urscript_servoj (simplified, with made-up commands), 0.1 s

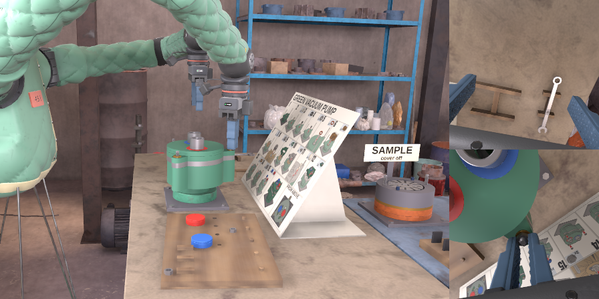R joints -51 138 49 119 110 -67 85, 666 -186 146, 0 0 -100, 38 92 0, 12. L joints 99 46 -84 126 -79 96 -96, 592 121 207, 0 0 -100, -6 100 0, 110. Torso joints 547. Camera 508 -1324 389, 12 97 -22, 99 -11 3
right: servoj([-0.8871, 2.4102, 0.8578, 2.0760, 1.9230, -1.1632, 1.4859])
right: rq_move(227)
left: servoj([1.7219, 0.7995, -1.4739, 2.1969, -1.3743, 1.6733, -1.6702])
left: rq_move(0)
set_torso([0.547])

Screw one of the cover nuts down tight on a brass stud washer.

right: servoj([-0.8641, 2.4197, 0.8289, 2.0783, 1.9283, -1.1441, 1.6974])
right: rq_move(255)
left: servoj([1.7229, 0.7992, -1.4732, 2.1963, -1.3729, 1.6741, -1.6704])
set_torso([0.546])
